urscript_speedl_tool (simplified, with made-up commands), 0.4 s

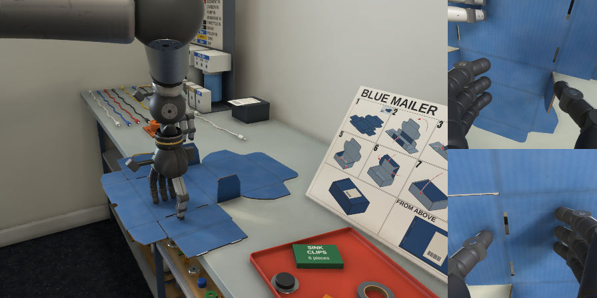R -120 444 733, -1 100 0, -52 0 85, 71, tips 0 -44 145, 23 44 147, 0 45 146, -23 45 146. L -131 341 915, 14 97 -20, -55 25 80, 73, tips 0 46 145, 23 -44 146, 0 -45 147, -23 -45 147. Base. Camera 1265, 0 39 92, 100 0 0

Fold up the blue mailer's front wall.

right: speedl(in_tool([-0.123, -0.003, 0.006, 0.00, -0.23, 0.04]), a=5)
right: rq_move(94)
right: set_thumb([0.000, -0.007, 0.000])
right: set_index([0.000, 0.007, 0.000])
right: set_middle([0.000, 0.006, 0.000])
right: set_ring([0.000, 0.006, 0.001])
left: speedl(in_tool([0.120, 0.030, 0.013, 0.14, -0.21, -0.62]), a=5)
left: rq_move(147)
left: set_thumb([0.000, -0.015, 0.000])
left: set_index([0.000, 0.016, 0.000])
left: set_middle([0.000, 0.017, 0.000])
left: set_ring([0.000, 0.017, 0.000])
set_base([0.000, 0.000, 0.000])
